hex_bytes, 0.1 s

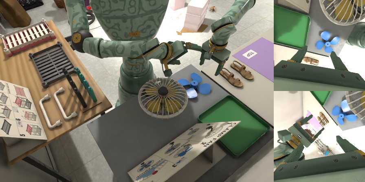R 183 551 600, 77 52 36, -61 77 18, 110. L 296 632 601, 0 100 0, -60 0 80, 79. Base. Camera 875, -5 79 61, 100 7 0

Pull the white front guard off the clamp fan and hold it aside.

8348DB80A68B82470A000800800800800800800489800800800
